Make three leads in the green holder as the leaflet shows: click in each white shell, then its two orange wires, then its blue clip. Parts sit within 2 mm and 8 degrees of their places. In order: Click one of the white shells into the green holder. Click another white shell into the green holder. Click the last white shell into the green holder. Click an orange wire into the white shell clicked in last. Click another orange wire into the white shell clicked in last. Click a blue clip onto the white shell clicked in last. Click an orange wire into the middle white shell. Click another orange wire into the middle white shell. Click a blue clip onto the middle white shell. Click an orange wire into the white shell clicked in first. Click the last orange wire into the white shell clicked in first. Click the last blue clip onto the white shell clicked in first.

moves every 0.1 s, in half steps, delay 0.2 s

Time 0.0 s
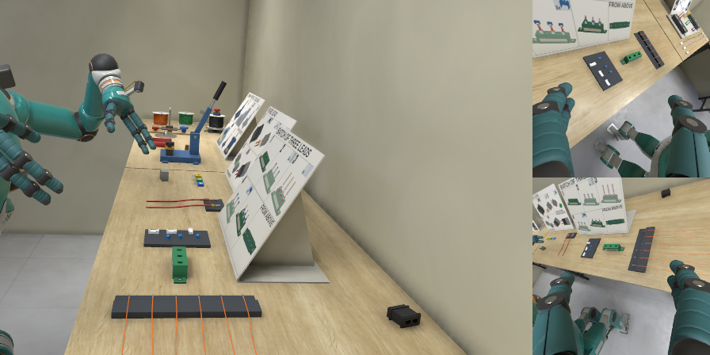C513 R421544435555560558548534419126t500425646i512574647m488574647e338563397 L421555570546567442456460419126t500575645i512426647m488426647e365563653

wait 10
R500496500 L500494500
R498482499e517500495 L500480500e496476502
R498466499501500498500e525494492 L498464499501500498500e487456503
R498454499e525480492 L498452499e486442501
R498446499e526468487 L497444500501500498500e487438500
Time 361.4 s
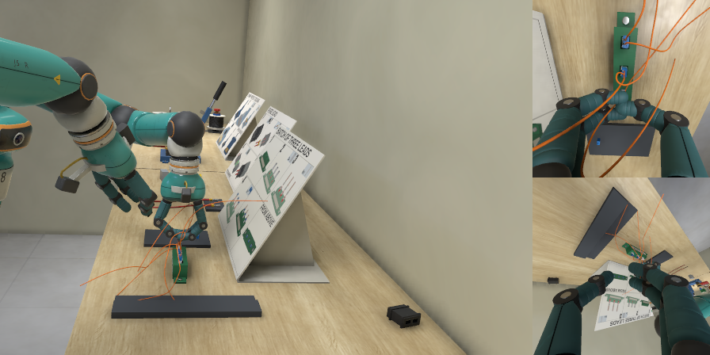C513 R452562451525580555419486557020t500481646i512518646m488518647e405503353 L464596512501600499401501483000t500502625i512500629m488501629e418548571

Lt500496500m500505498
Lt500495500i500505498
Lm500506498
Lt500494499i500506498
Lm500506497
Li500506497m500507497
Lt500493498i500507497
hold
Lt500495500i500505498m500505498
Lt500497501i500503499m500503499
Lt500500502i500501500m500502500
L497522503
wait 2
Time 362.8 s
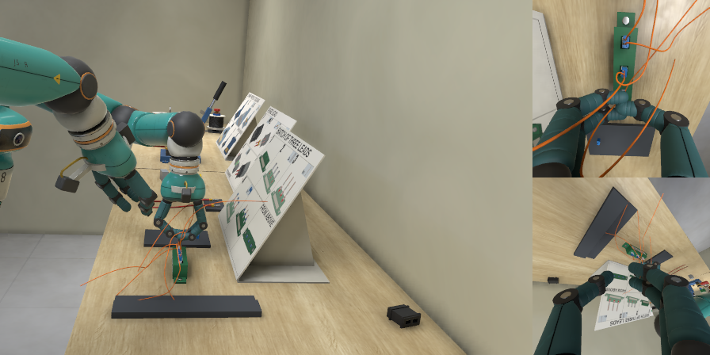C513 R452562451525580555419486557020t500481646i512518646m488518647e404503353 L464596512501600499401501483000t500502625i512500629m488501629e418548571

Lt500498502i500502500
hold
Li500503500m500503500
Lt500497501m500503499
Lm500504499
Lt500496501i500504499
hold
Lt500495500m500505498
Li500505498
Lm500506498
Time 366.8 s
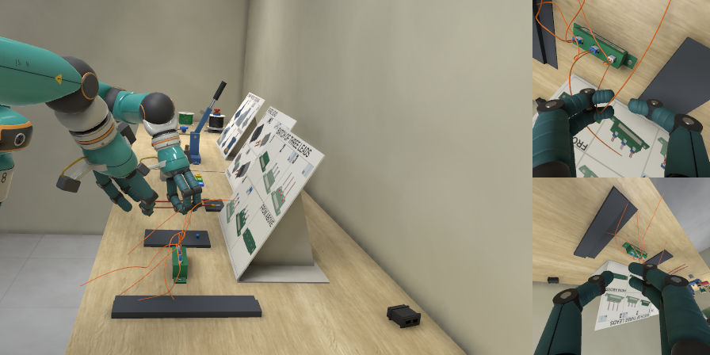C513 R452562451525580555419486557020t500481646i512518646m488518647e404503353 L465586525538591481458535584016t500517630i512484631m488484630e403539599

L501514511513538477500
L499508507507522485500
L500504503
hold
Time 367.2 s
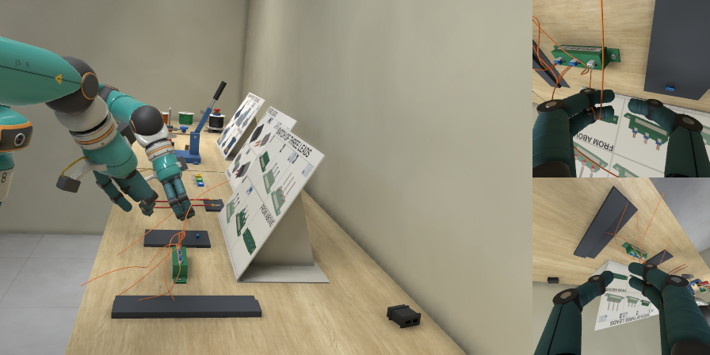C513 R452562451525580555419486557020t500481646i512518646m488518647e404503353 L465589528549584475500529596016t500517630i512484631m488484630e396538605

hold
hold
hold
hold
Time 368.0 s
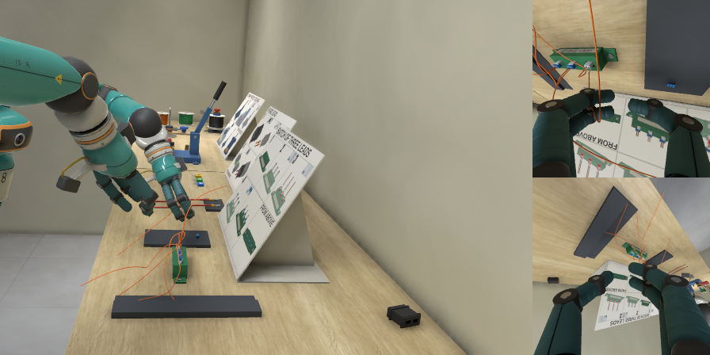C513 R452562451525580555419486557020t500481646i512518646m488518647e404503353 L465589529550582474505527596016t500517630i512484631m488484630e395539606

hold
hold
hold
hold
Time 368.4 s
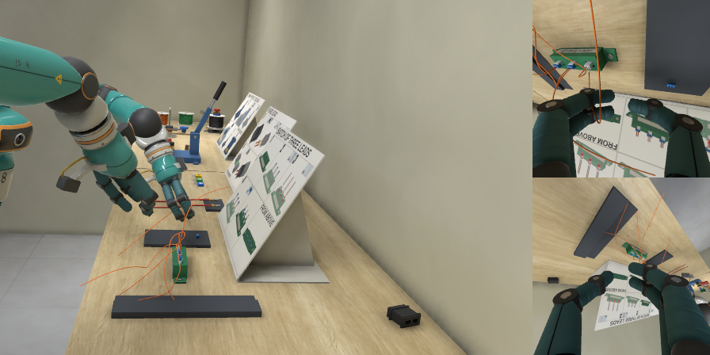C513 R452562451525580555419486557020t500481646i512518646m488518647e404503353 L465589529550582474505527596016t500517630i512484631m488484630e395539606

Lt500498500i500502500m500502500
Lt500495500i500505500m500505500
hold
Lt500496500i500505500m500505500
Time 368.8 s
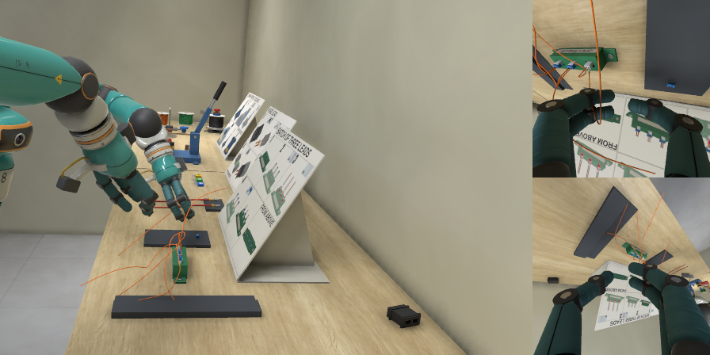C513 R452562451525580555419486557020t500481646i512518646m488518647e405503353 L465589529550582474505527596016t500517630i512484630m488484630e395539606

Lt500496500i500505500m500505500
Li500505500m500505500
Lt500496500i500505500m500505500
Lt500496500i500505500m500505500
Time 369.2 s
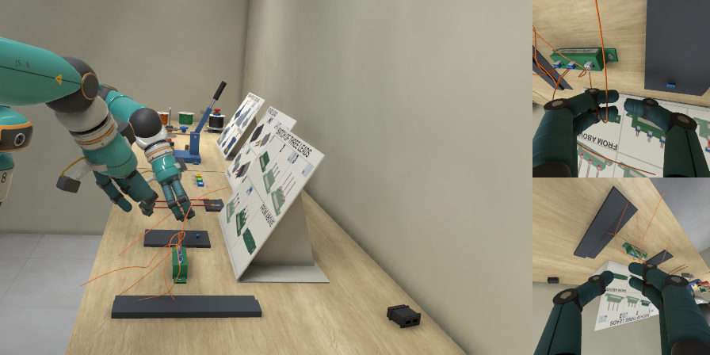C513 R452562451525580555419486557020t500481646i512518646m488518647e405503353 L465589529550582474505527596005t500512630i512490631m488490630e395539606

Lt500496500i500505500m500505500
Lt500500499i500501500m500501500
Lt500498498i500502499m500502499
Lt500496497i500503498m500503498
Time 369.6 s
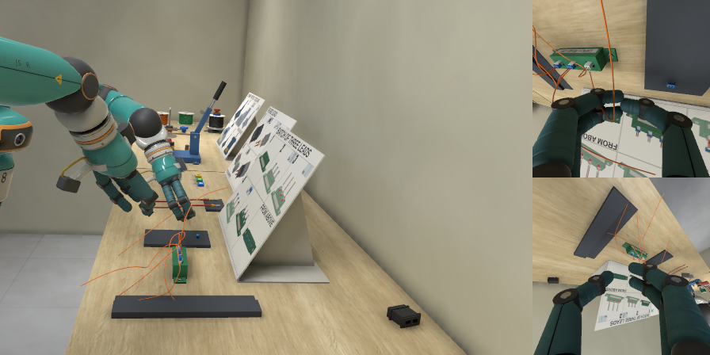C513 R452562451525580555419486557020t500481646i512518646m488518647e405503353 L465589529550582474505527596000t500507630i512496631m488495631e395539606

Lt500494497i500504498m500504498
L500498500501502498500t500496498i500503498
L500496500503504497500t500499500i500501500m500501500
L500492500502510494500t500497499i500503499m500502499
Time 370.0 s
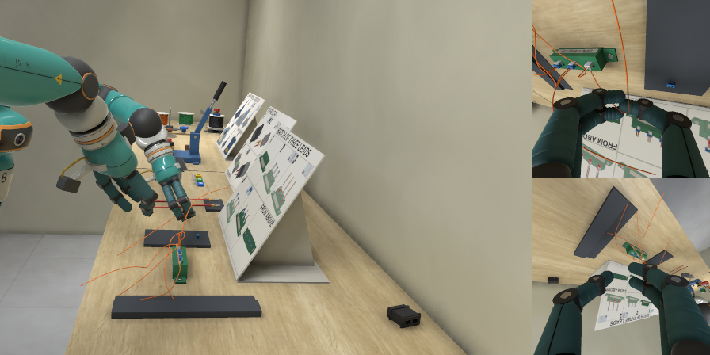C513 R452562451525580555419486557020t500481646i512518646m488518647e405503353 L465589529550582474505527596000t500506628i512497630m488497630e395539606

L503488500503514490500t500496498i500503498m500503498
L503484500504516485500i500504498
L501484498504516485500m500504498
L501484498504516485500
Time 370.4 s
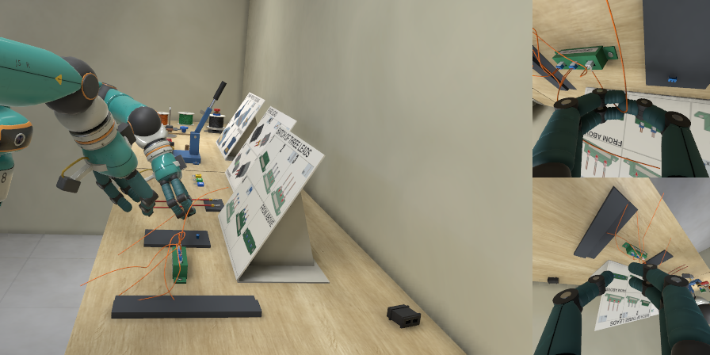C513 R452562451525580555419486557020t500481646i512518646m488518647e405503353 L466588528552581472512525596000t500505629i512497630m488497630e394537607

L503482500504516485500
L503482500505516484500
L503482500505516484500
L503484500507516485500
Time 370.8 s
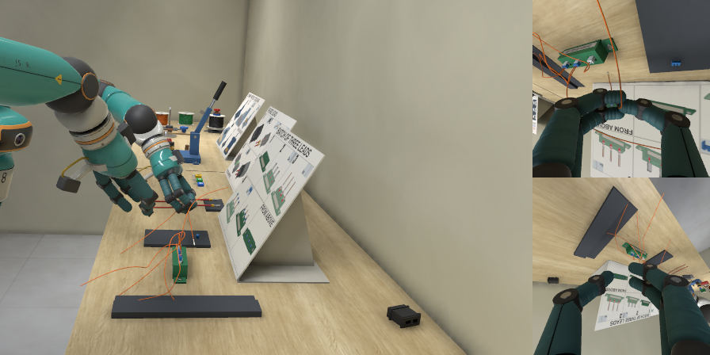C513 R452562451525580555419486557020t500481646i512518646m488518647e405503353 L466584528557576469525520595000t500505629i512498630m488498630e392536609

L503484500507516485500
L501484498505516484500
L501484498507514482500
L500482500505514484500
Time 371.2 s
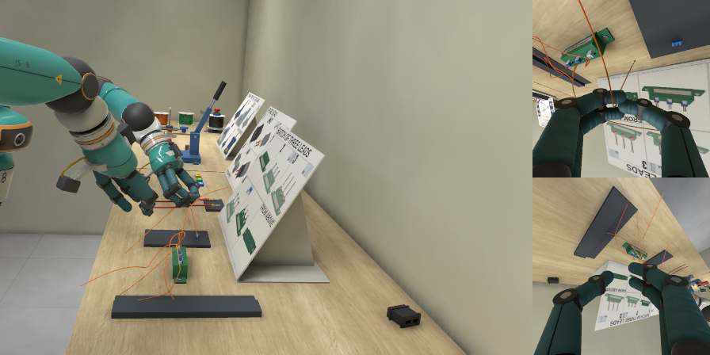C513 R452562451525580555419486557020t500481646i512518646m488518647e404503353 L467580528562570465540511591000t500505629i512498630m488498630e390534611

L498478499503514484500
L494474498499512486500
L490472497493510487500
L487470497492510488500
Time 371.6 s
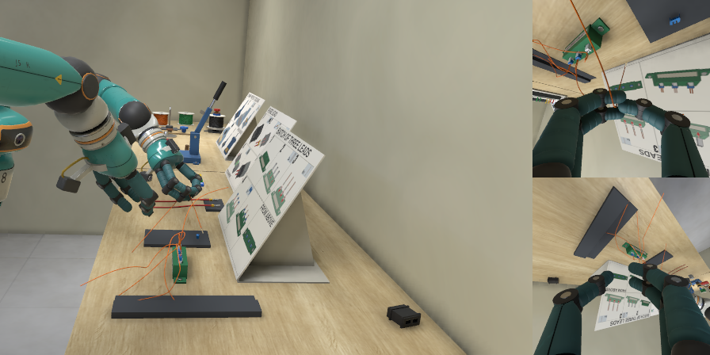C513 R452562451525580555419486557020t500481646i512518646m488518647e404503353 L467577528566565461549503587000t500505629i512498630m488498630e387532613

L485470496492512488500
L488470496490512487500
L487470494490510487500
L485470496490510487500
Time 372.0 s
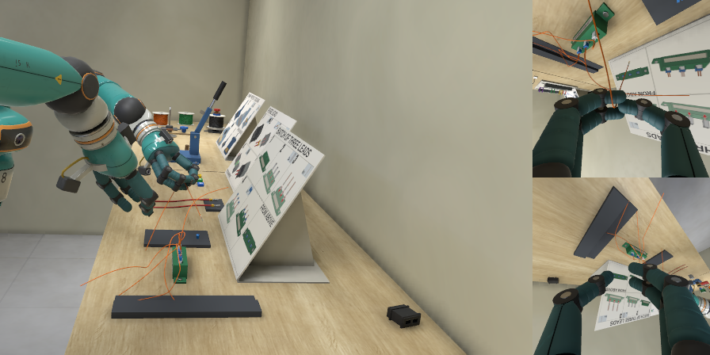C513 R452562451525580555419486557020t500481646i512518646m488518647e404503353 L464569527568555452557501582000t500505629i512498630m488498630e382529616

L487470497490510487500
L487472497490508487500
L488472496492508488500
L491478498493508492500
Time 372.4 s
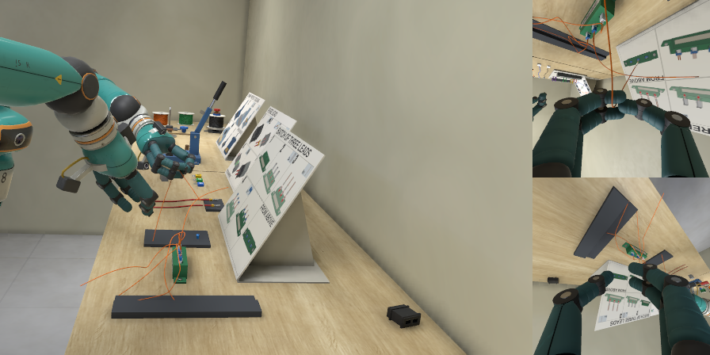C513 R452562451525580555419486557020t500481646i512518646m488518647e404503353 L461562525569544443563501577000t500505629i512498630m488498630e377528618

L494486498495504493500
L497494497497502497500
hold
hold
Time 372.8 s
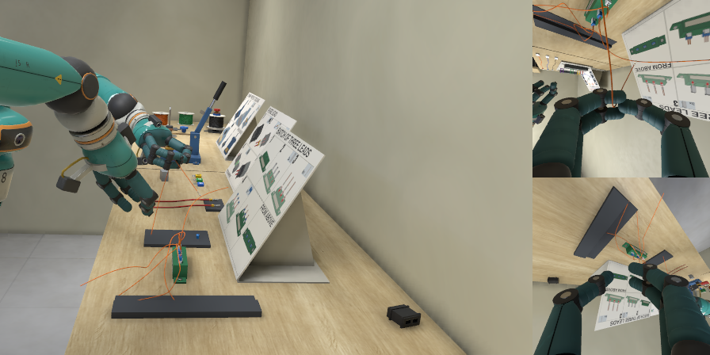C513 R452562451525580555419486557020t500481646i512518646m488518647e404503353 L459558525569537438567500574000t500505629i512498630m488498630e373527619

hold
hold
hold
hold
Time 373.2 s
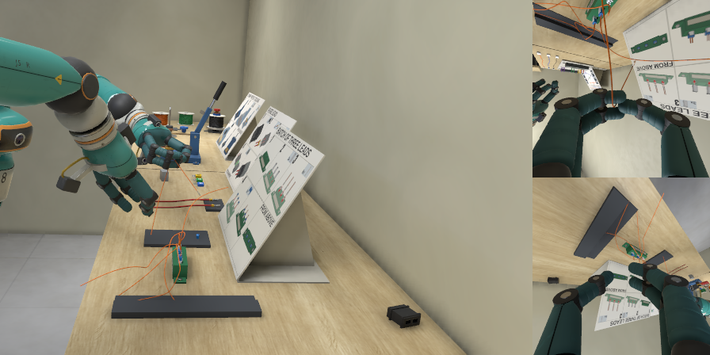C513 R452562451525580555419486557020t500481646i512518646m488518647e405503353 L459557524569536437567501574000t500505629i512498630m488498630e373527619

hold
hold
hold
hold
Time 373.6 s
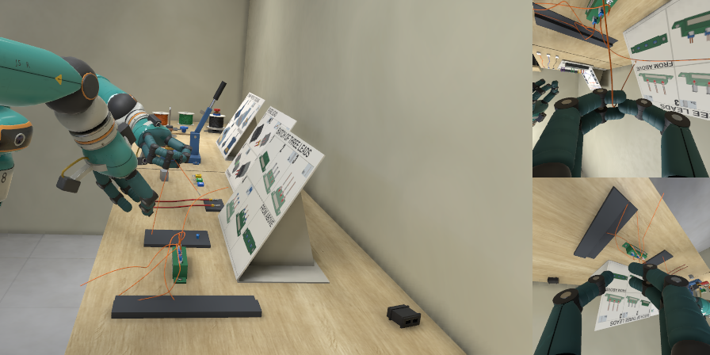C513 R452562451525580555419486557020t500481646i512518646m488518647e405503353 L459557524569536437567501574000t500505629i512498630m488498630e373527619

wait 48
Rt500501500m500499500
L500498500
Rt500505499i500497500m500496499 L500496497500502500500
Rt500501500i500500501m500499500 L499492492502504501500
R500500500502502501500t500504499i500497499m500497499 L499490489503506503500
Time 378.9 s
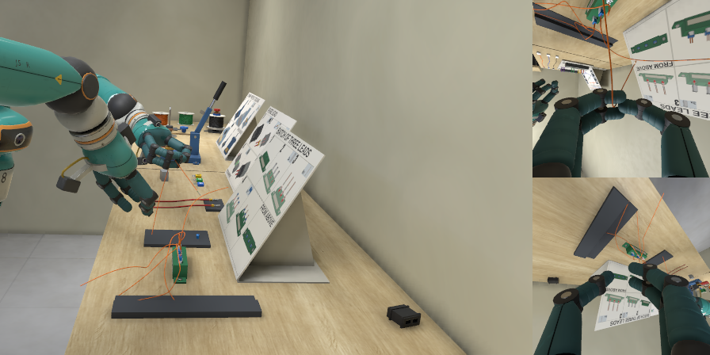C513 R452562451525580555419486557019t500482646i512518646m488518647e405503353 L459557524569536437567501574000t500505629i512498630m488498630e373527619

R502504507506508505500t500502500i500497500m500498500 L497488485504506501500
R503508518511516512500i500498499 L497486485502506501500
R506516533522530520500t500504499i500496499m500497499 L498488483502508501500
R511520547533542529500t500501500i500499500m500500501 L498486483503508503500
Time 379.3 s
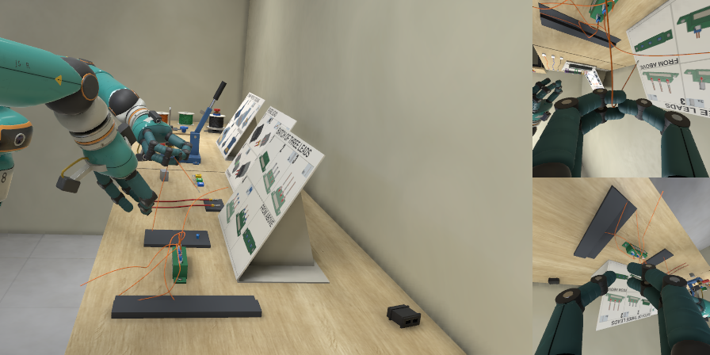C513 R452562452525579556421483559013t500485645i512515646m488515646e405504353 L459555522566538435570500571000t500505629i512498630m488498630e376523619

R513526557541550538500t500503499i500498500m500498500e533566514 L497488482503508503500
R513526560543550542500t500499500i500501500m500501500 L495488481503508503500
R512526561543548545500t500498501i500500501m500499500 L496490479503508503500
R512528561543548548500m500501500 L496492476503508503500
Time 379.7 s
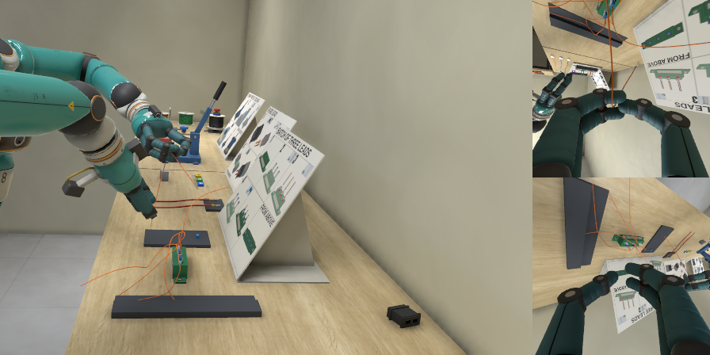C513 R454566462527572565447455572009t500487645i512513646m488514647e411515355 L458552518562540432574500567000t500505629i512498630m488498630e379519618

R513526560545546549500 L497490475502506501500
R512526558545542549500 L496490476502506501500
R512526558545540552500 L496490476503508503500
R512524556544538554500 L496492476503508503500
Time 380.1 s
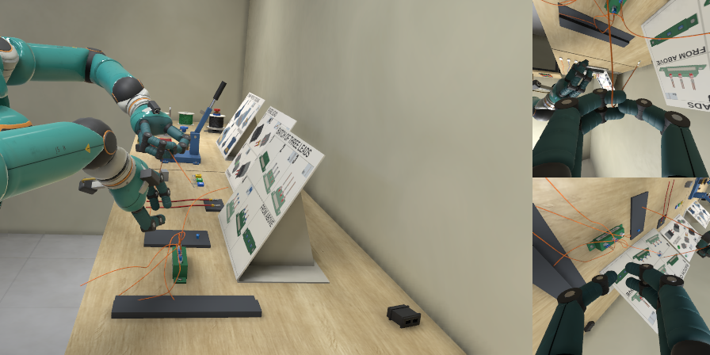C513 R457571475528559575495422563011t500486645i512513647m488514646e416536360 L457550513558542430577499563000t500505629i512498630m488498630e383516616

R512520548544534556500 L498492477502506501500
R512514543544532556500 L498492480502506501500
R513510538546530558500 L497494485502506501500
R511508534545526559500 L498496490
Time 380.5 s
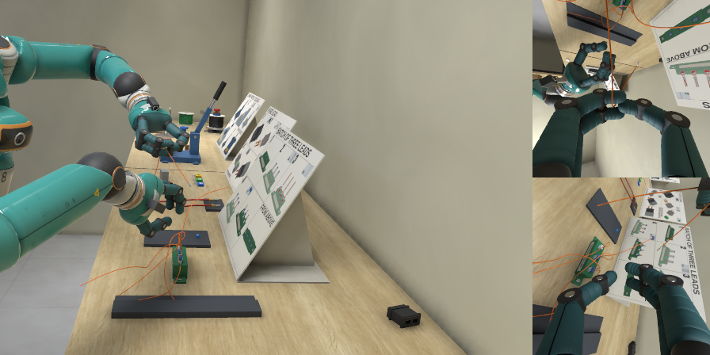C513 R459576488530545584543415530011t500486646i512513647m488514646e414558370 L456548508553544428581499559000t500505629i512498630m488498630e388513614

R510506532545522559500
R512506533546520561500
R512506533545518562500
R512506533545514562500
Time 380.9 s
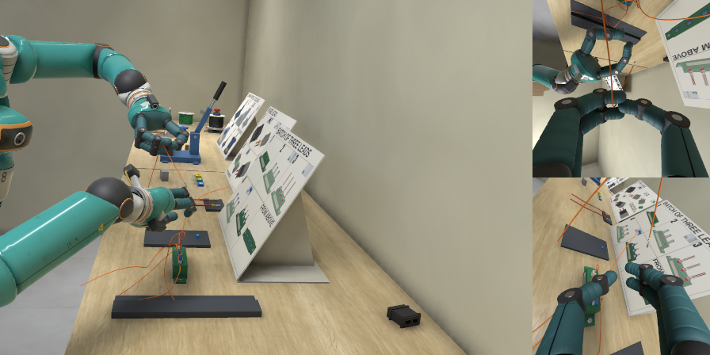C513 R462577496530530591580440493011t500486646i512513647m488514646e407573379 L456547506551545427582499557000t500505629i512498630m488498630e390512613

R510506532543512561500
R510506529540508556500
R508504522528504541500
R504504514518502525500
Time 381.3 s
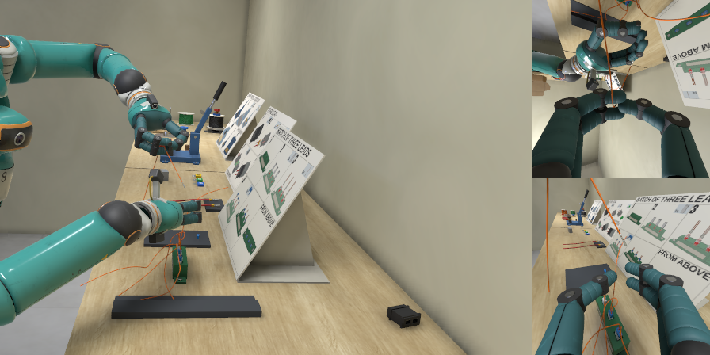C513 R464577504530514594595489471011t500486646i512513647m488514646e402583390 L456547506551545427582499557000t500505629i512498630m488498630e390512613

R502502507508502512500
hold
hold
hold
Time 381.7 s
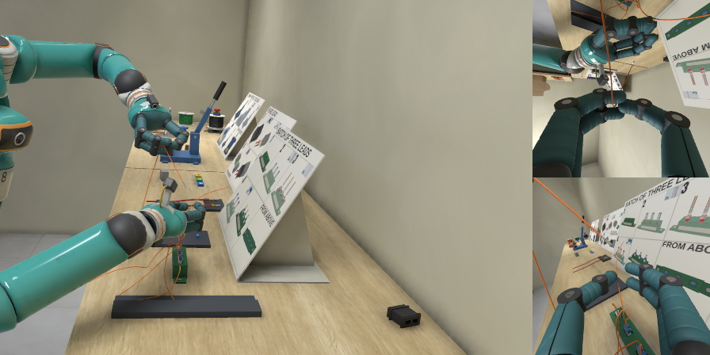C513 R465578507530506595594515469011t500486646i512513647m488514646e401586394 L456547506551545427582499557000t500505629i512498630m488498630e390512613

hold
hold
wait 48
R498500499499496502500
R500500497495492503500
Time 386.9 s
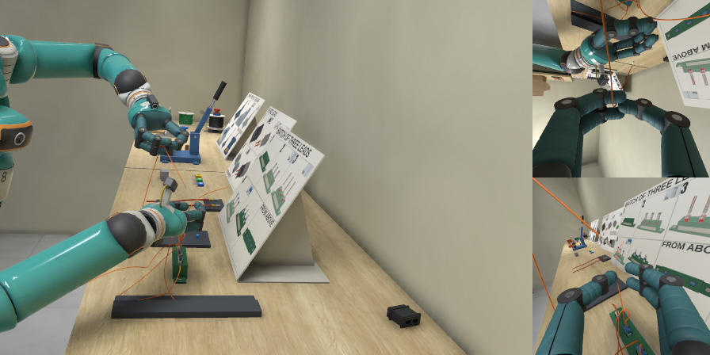C513 R466578507530506595594515469011t500486646i512513647m488514646e401586394 L456547506551545427582499557000t500505629i512498630m488498630e390512613

R499500494489486504500
R498500493485478506500
R498498493481474508500
R497498495481472508500
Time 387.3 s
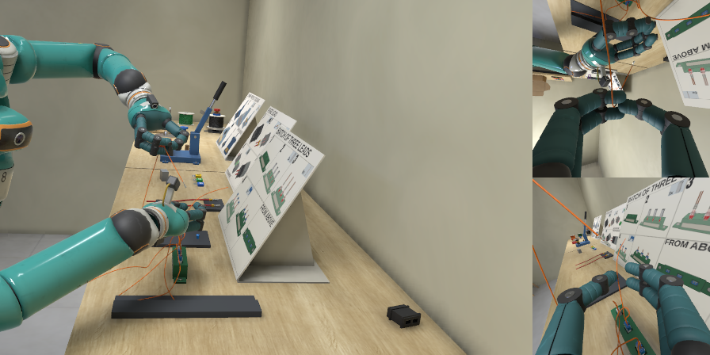C513 R465578506524511596595515474011t500486646i512513647m488514646e404583393 L456547506551545427582499557000t500505629i512498630m488498630e390512613

R498498493481472508500
R496498492481472508500
R498498493480472509500
R499498492480472509500
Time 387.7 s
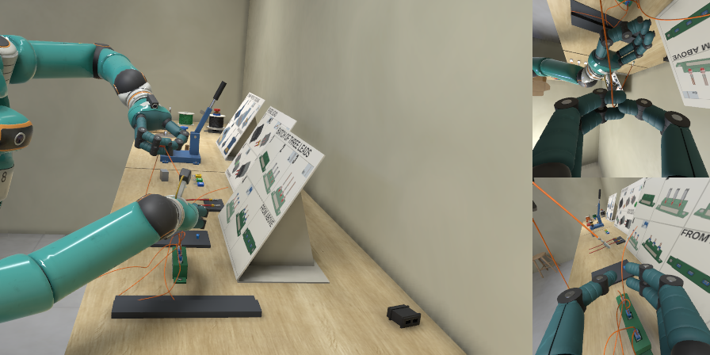C513 R464578505504525597598518492011t500486646i512513647m488514646e415576391 L456547506551545427582499557000t500505629i512498630m488498630e390512613

R499496492481472508500
R499498492479472506500
R499498494481472508500
R499496494482476509500
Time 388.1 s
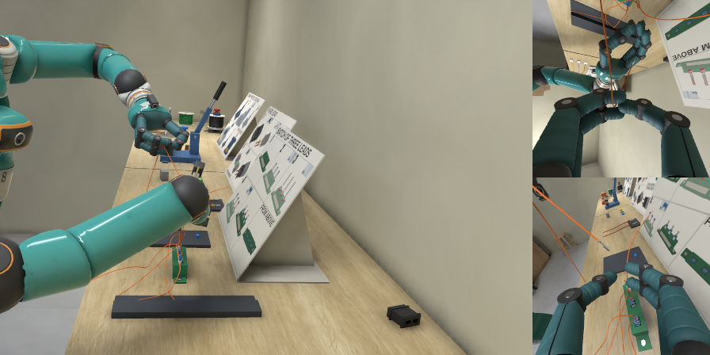C513 R463578503484537592597523507011t500486646i512513647m488514646e425568394 L456547506551545427582499557000t500505629i512498630m488498630e390512613

R498498496486482504500
R500498497490488502500
hold
R500500500
